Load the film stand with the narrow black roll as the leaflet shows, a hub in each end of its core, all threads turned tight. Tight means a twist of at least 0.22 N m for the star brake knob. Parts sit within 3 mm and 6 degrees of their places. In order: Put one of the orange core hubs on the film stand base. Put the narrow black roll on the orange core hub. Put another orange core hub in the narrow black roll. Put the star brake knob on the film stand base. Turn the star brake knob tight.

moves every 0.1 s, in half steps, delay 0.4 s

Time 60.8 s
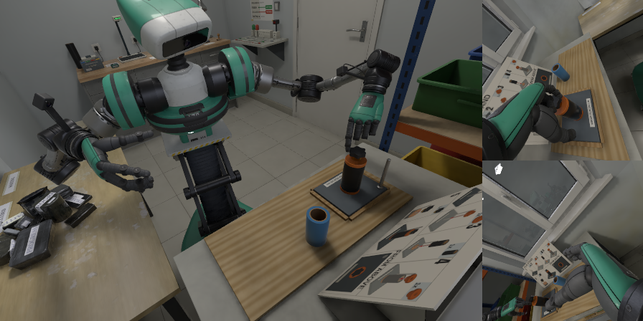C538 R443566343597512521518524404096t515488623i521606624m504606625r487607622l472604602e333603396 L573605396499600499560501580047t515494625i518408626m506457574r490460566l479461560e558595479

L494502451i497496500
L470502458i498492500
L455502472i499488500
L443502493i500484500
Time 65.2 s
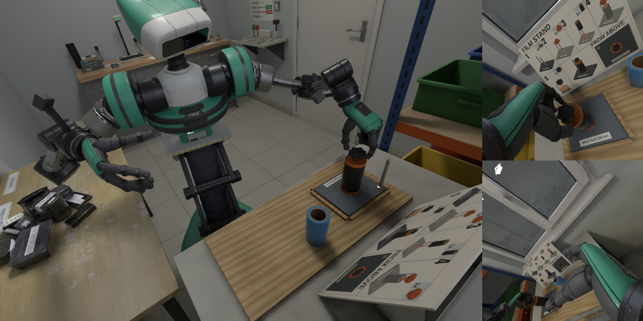C538 R443566343597512521517524404096t515488623i521606624m504606625r487607622l472604602e333603396 L569606382500600500433500575029t515484624i515423626m506457575r490460566l479461560e558595478

Lt499500500
Lt500496499i500507499m500500499r500500499l500500499
Lt501487498i501515498m500500497r500500497l500500497
Lt502478495i502522495l501500497
Lt502477494i503521495m500500497r500500497
Lt502475493i503523494m500500497r500500497l501499498
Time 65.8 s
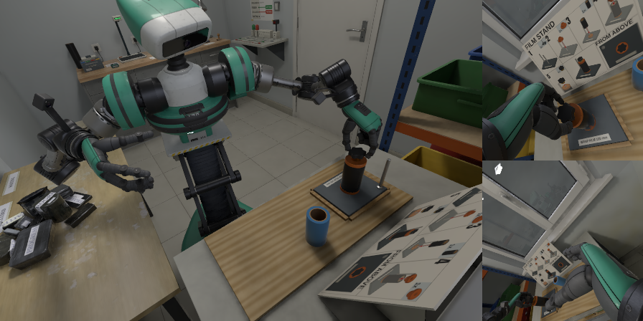C538 R443566343597512521518524404096t515488623i521606624m504606625r487607622l472604602e333603396 L569606382500600500433500574024t515479624i515424625m506457575r490460566l478461560e558595477

L500500500m500500497l501499498
Lm500500497r500500497l500500498
Lm500500497r500500497l500500498
hold
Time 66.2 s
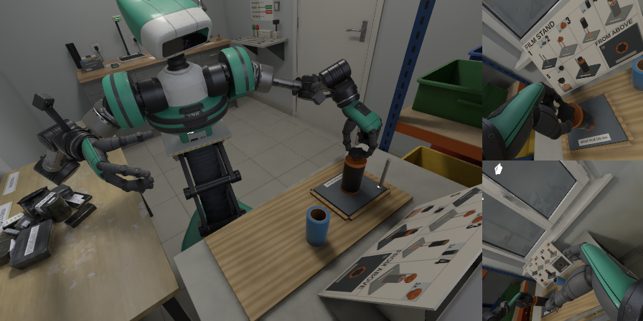C538 R443566343597512521518524404096t515488623i521606624m504606625r487607622l472604602e333603396 L569606382500600500433500574020t515477624i516427625m506457571r490460563l479461557e558595477

Lm500500497r500499497l500499498
L500502500
hold
Lm500499498r499499499l500499498
hold
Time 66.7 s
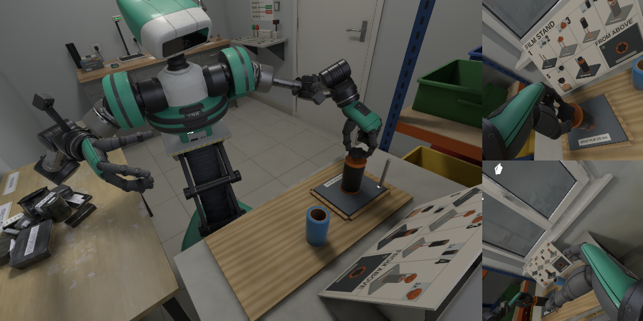C538 R443566343597512521518524404096t515488623i521606624m504606625r487607622l472604602e333603396 L569606382500600500433500574020t515477624i515427625m506457566r490459558l479459553e558595477

hold
L500502500500528500500m500499499r500498499
L500502500500552500500
L500502500500556500500
L501502499500546500500
L501502499500540500500
L500502500499540501500
